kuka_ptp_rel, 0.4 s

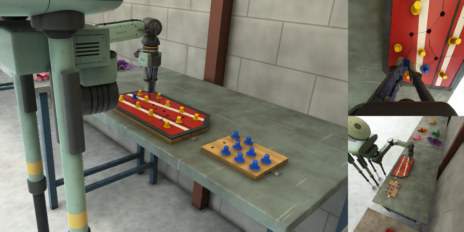R joints -86 100 80 100 -101 -98 65, 635 288 67, 0 0 -100, -99 -16 0, 11. Torso joints 619. Base. Camera -132 -711 446, 63 68 -37, 75 -66 6

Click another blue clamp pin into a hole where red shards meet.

PTP_REL {A1 -0.06, A2 -1.69, A3 1.36, A4 0.79, A5 1.80, A6 1.04, A7 -0.27}
GRIP(0.0)
